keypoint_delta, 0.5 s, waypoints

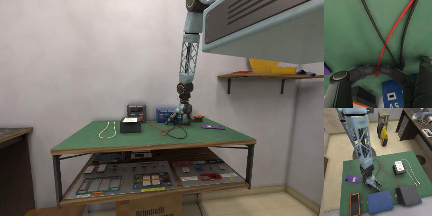R 154 249 1038, 2 95 32, -95 -8 29, 4, tips 0 -17 158, 30 117 164, 0 11 161, -30 113 166. Camera 1076, 0 12 99, 100 -1 0

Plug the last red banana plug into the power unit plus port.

R496470497497500500506501498t500508496i500492505m500488493r500485508
